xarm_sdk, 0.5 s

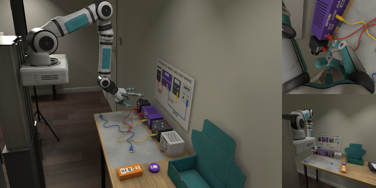R 544 141 126, 71 6 -71, -63 52 -58, 91, tips 0 -124 124, 16 -5 147, -12 -17 93, -9 13 147, -112 -36 129. Base. Camera 178 -1149 745, 30 88 -37, 95 -30 5
arm.set_servo_cartesian([544.5, 140.6, 126.5, -140.5, 23.8, -110.9])
arm.set_gripper_position(491)
arm.move_thumb(0.0, -123.9, 123.6)
arm.move_index(15.6, -5.3, 146.7)
arm.move_middle(-12.0, -16.7, 93.4)
arm.move_ring(-9.5, 13.4, 146.8)
arm.move_little(-112.3, -36.3, 129.1)
base.move(0.0, 0.0, 0.0)

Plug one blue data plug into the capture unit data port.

arm.set_servo_cartesian([494.3, 147.5, 107.7, -143.3, 20.9, -91.7])
arm.set_gripper_position(490)
arm.move_thumb(0.0, -125.2, 123.3)
arm.move_index(15.9, -5.5, 146.6)
arm.move_ring(-9.3, 13.4, 146.9)
arm.move_little(-112.1, -36.3, 129.3)
